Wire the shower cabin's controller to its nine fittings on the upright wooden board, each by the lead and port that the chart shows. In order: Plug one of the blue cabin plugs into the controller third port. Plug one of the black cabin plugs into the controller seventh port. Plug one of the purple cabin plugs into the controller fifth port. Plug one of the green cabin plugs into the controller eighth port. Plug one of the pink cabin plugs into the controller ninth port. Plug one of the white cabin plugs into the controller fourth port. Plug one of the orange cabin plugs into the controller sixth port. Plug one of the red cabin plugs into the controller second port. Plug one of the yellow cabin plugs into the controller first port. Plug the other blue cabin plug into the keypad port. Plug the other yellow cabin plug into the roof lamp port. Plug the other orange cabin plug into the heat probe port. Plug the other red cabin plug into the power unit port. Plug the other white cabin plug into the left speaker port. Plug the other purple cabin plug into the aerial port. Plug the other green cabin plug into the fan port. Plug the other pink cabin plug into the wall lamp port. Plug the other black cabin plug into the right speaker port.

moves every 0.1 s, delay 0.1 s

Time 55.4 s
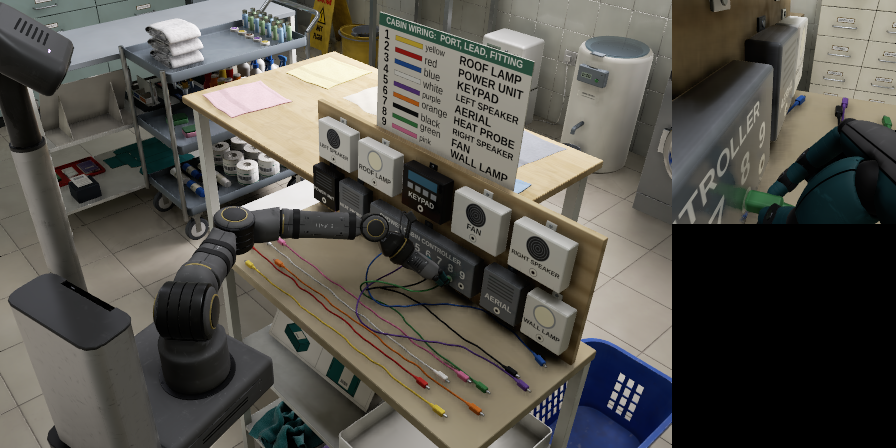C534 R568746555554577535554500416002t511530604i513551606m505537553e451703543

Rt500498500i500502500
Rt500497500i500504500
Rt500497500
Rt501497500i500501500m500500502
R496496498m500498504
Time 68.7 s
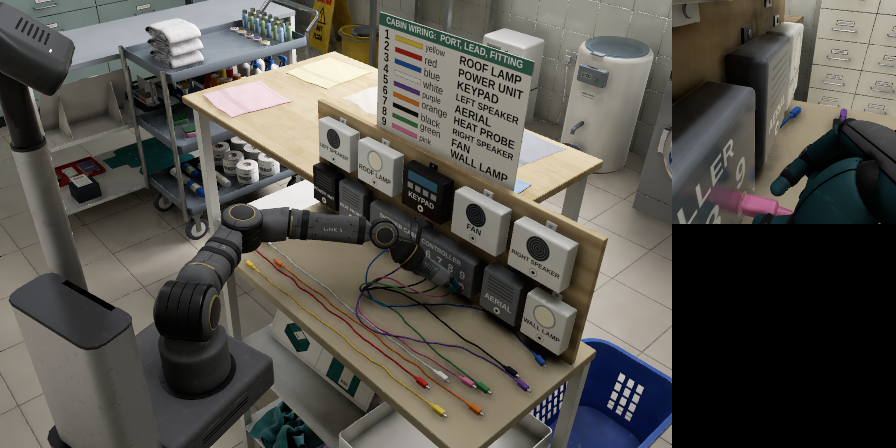C534 R572743546554577534554499416009t512524605i513554605m506537558e453699543

R487483473479481504500e488467498
R490487471474476505500m500500502
R492490471471474505500
R493491471470473505500
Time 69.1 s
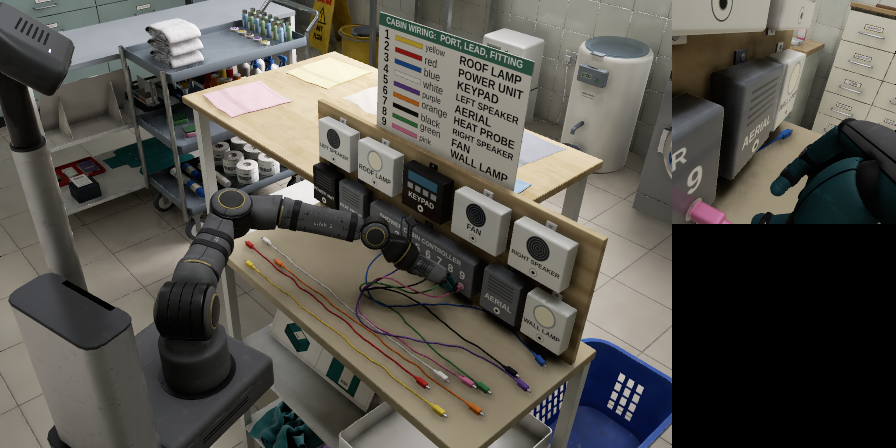C534 R568738538545585526571484432008t513524605i513554605m506536561e450687541

R493491471470473505500m499500501
R492491471470473505500
R492493471470472505500
R492495471470472506500m500500501
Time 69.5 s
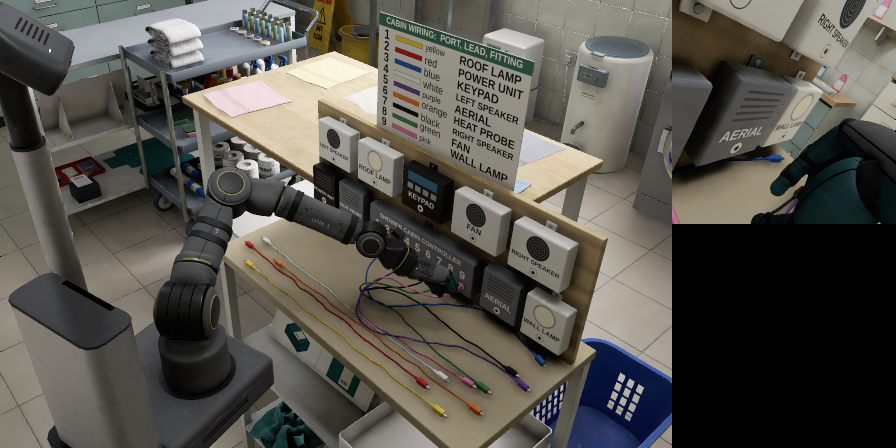C534 R566736529537592511586470459008t513524605i513554605m505536562e452674536

R492498470470472506500
R491501469470473506500
R491504468471473505500
R490507468471473505500
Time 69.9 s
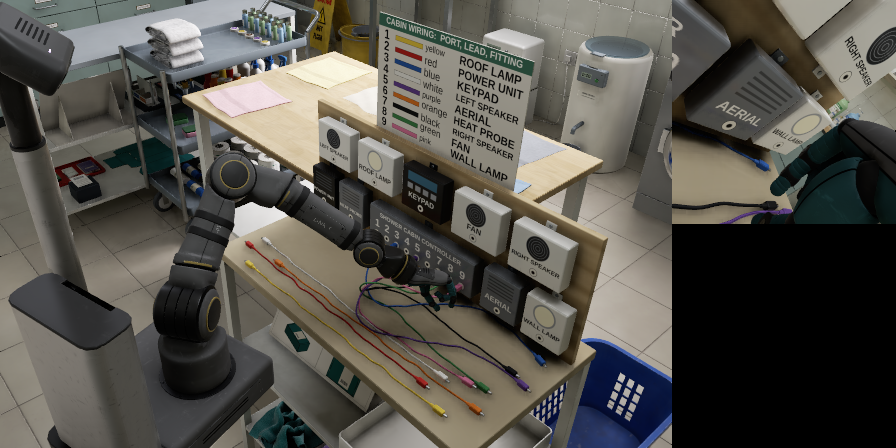C534 R563735517532594487595468504008t513524605i513554605m505536562e458656520

R490510467471472505500
R490512467471472505500
R489513466471472506500
R490515467471473506500
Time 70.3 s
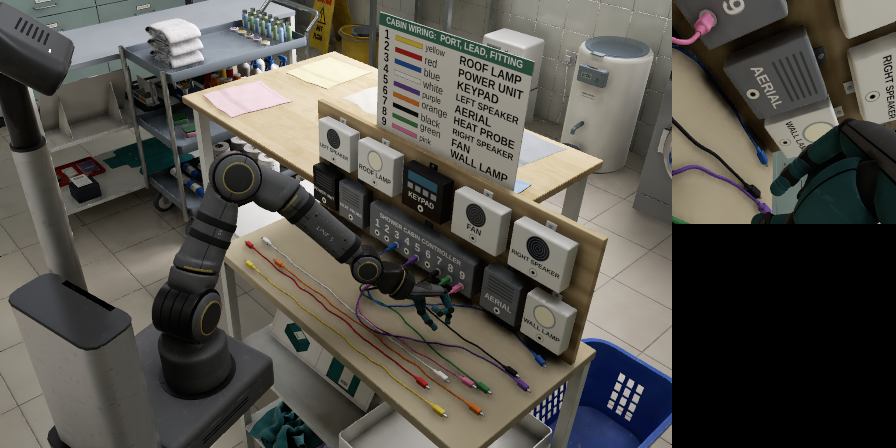C534 R561738506536587467589479541008t513524605i513554605m505536562e462650508

R493524472475477505500
R497533480480482504500
R501536490488489502500
R502532497
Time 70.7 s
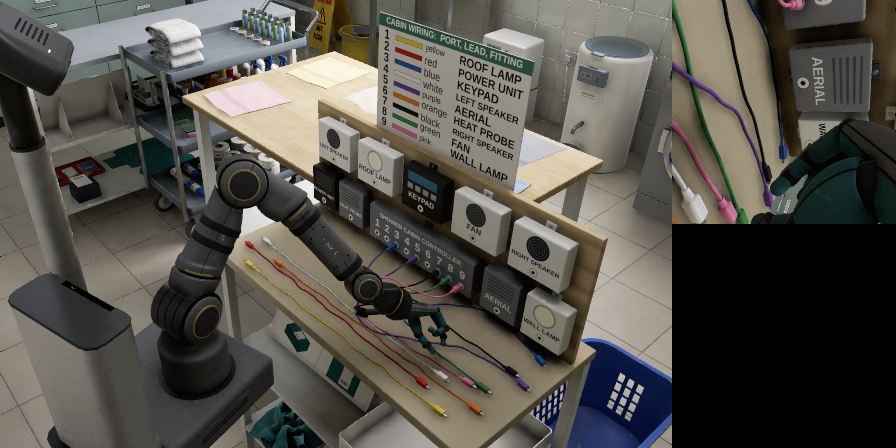C534 R559746497543578454575498566008t513524605i513554605m505536562e468652507

R502521500
hold
R501503500500500500500
hold
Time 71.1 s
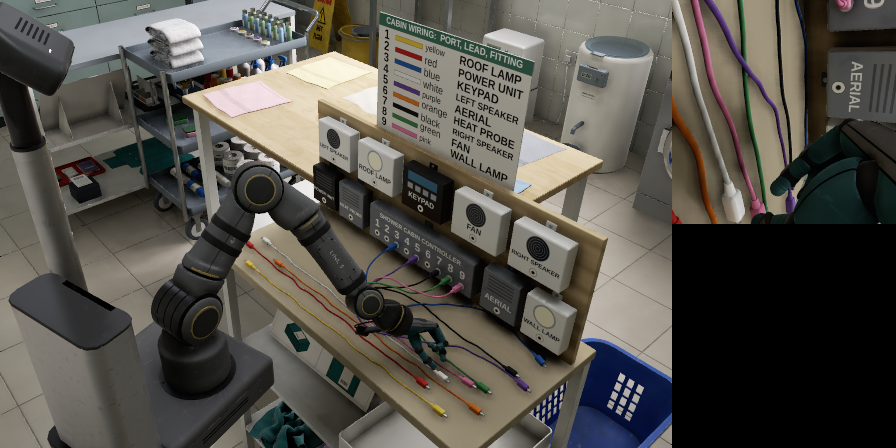C534 R560753496544576453574500568008t513524605i513554605m505536562e471655509

hold
R502506500
R503512500
R504518499
R503519498
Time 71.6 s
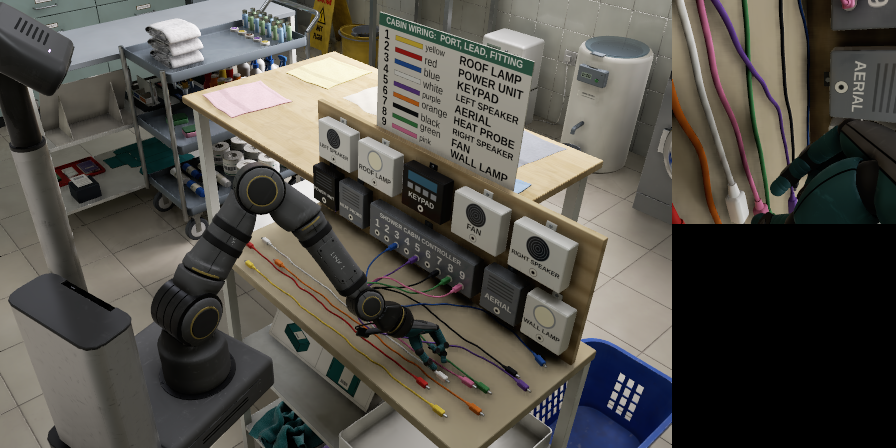C534 R560754496544576453574500568008t513524605i513554605m505536562e472657509

R502516498
R501511499
R501506500
hold
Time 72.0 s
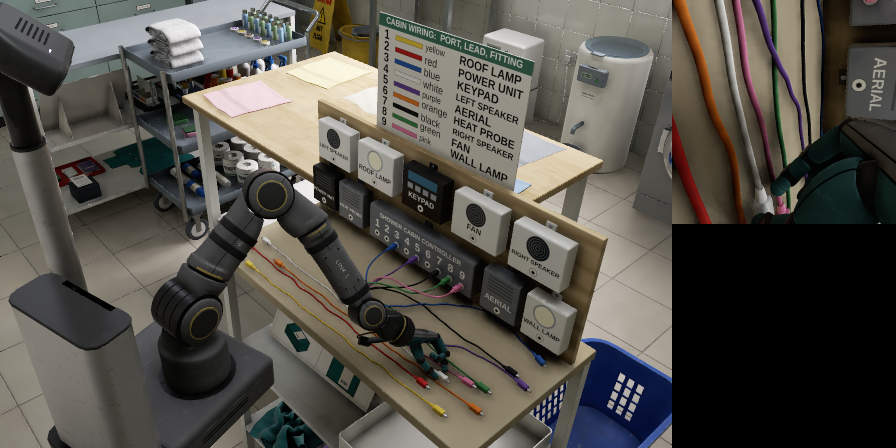C534 R561760496544576453574500568009t513524605i513554605m505536562e476661511

hold
Rt501503500i500498500
Rt501505500i500496500
hold
Rt501506500i500496500
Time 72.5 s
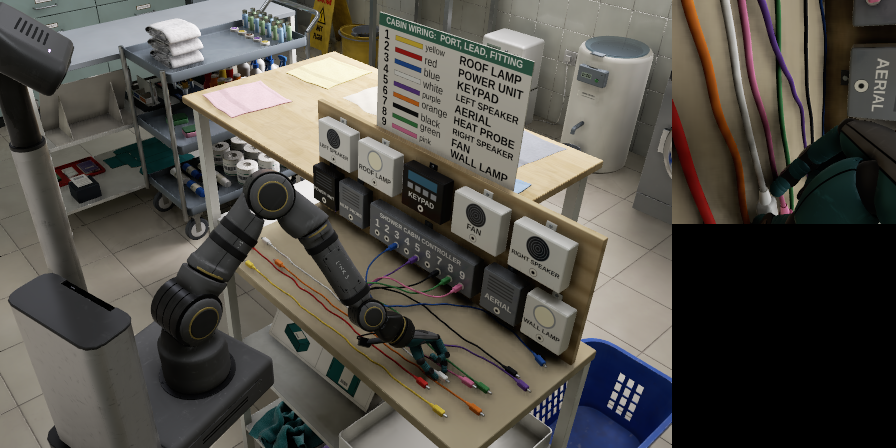C534 R561760496544576453574500568006t511526605i513552605m505536563e476661512

Rt501506500i500496500
Rt501506499i500496500
Rt502505499i500497499
Rt502510497i501492497m500500498
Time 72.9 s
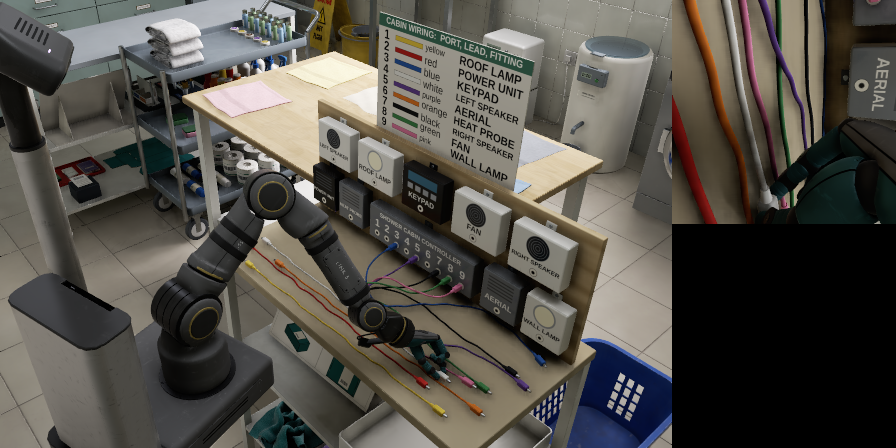C534 R561760496544576453574500568002t511528605i513550606m505536563e476661512

Rt503514496i502488496m500500497
hold
Rm500500497
Rm500500497
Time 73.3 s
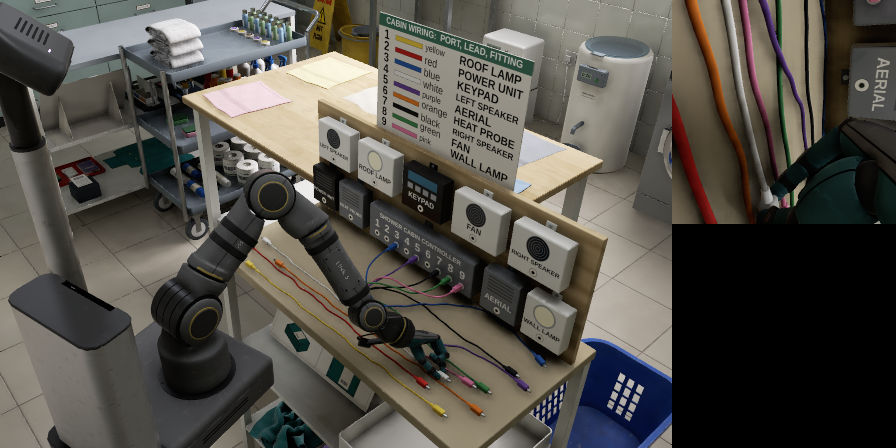C534 R561760496544576453574500568001t511529605i513549606m505537559e476661512

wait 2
R499491500500497501500t503514496i502488496m500500497
R498480502500493501500
R496467511500485500500
R493460523500478500500t503514495i502487495m500500498
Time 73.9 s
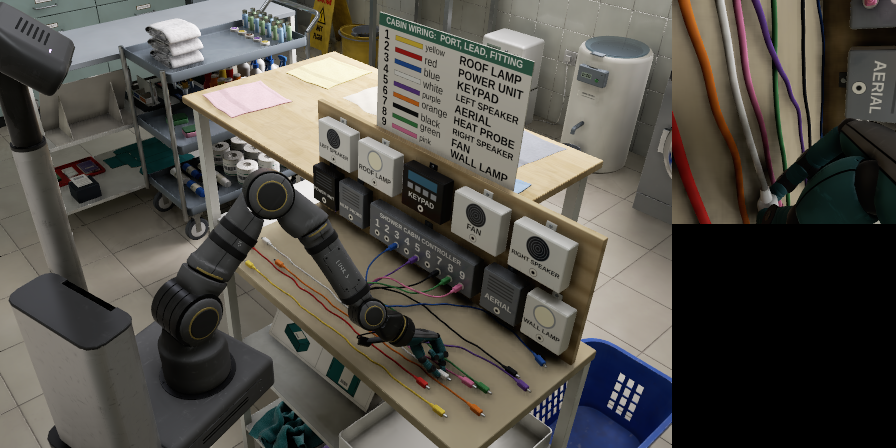C534 R560757496545577454571500571001t511530605i513549606m505537555e474656507

R491457537500471500500
R490457546500466500500
R489460552500463500500m500501498
R487465556500462500500
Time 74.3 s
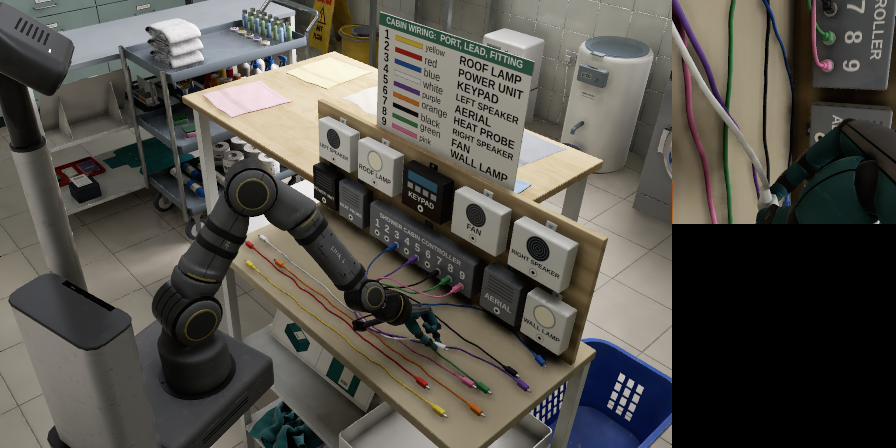C534 R558745506556577468550500587001t511530605i513549606m505537554e469649498

R484473561500461501500
R482481566500461501500
R479493570500462501500
R477502573501464501500
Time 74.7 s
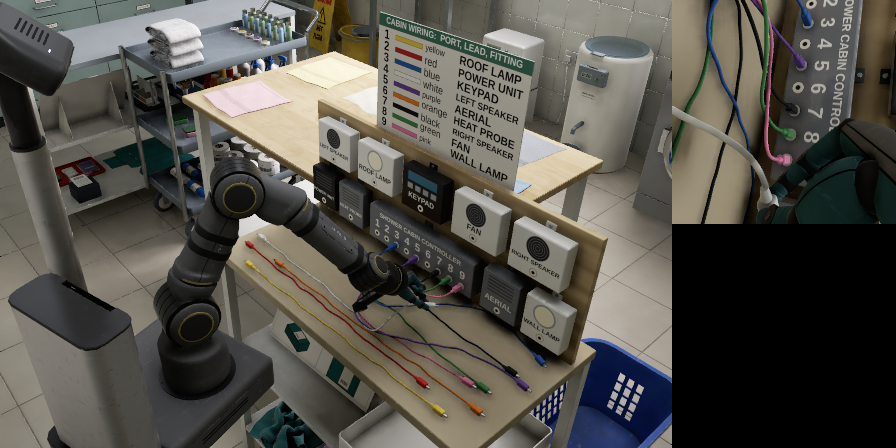C534 R552735528565576497504501600001t511530605i513549606m505538552e466646492

R475511573501466501500
R474516573501468501500
R475520573500469500500
R478520572500470500500
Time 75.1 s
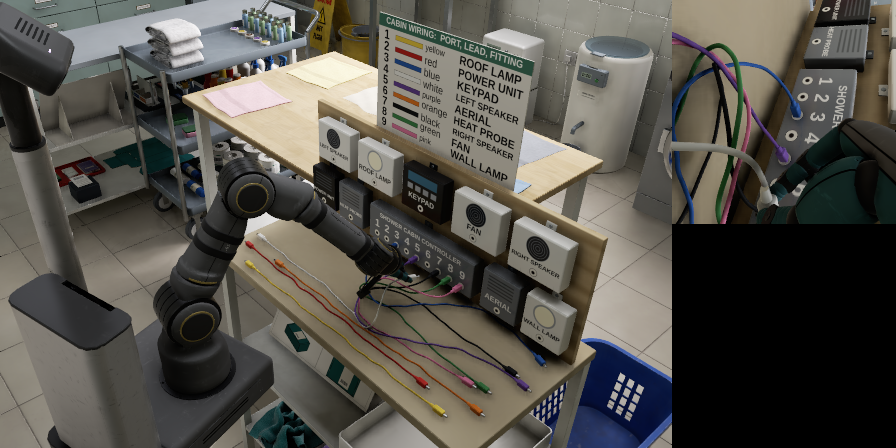C534 R544737549561577518471500596001t511530605i513549606m505538552e469649496

R487520566500472500500
R498518557501476500500
R508515542501482500500
R513511528501488500500
